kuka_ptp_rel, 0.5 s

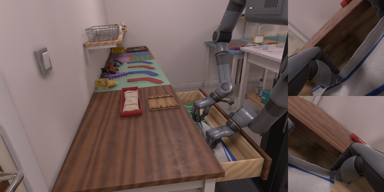R joints 9 34 -90 75 -56 -57 129, 335 -87 767, 27 3 -96, 96 4 27, 0, tips 17 36 125, 24 50 125, 6 54 126, -13 48 121. L joints 22 21 -113 60 -35 -65 142, 329 84 712, 24 5 -97, -97 -3 -24, 0, tips 16 -38 124, 24 -50 125, 6 -49 125, -13 -48 121. Torso joints 869. Base. Camera 632 783 1325, -1 -91 -41, -100 5 -8

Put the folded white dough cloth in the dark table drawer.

R: PTP_REL {A1 0.27, A2 -0.49, A3 -0.23, A4 -1.90, A5 -1.35, A6 1.54, A7 2.82}
L: PTP_REL {A1 1.12, A2 3.76, A3 -0.30, A4 3.79, A5 -3.74, A6 0.79, A7 3.84}
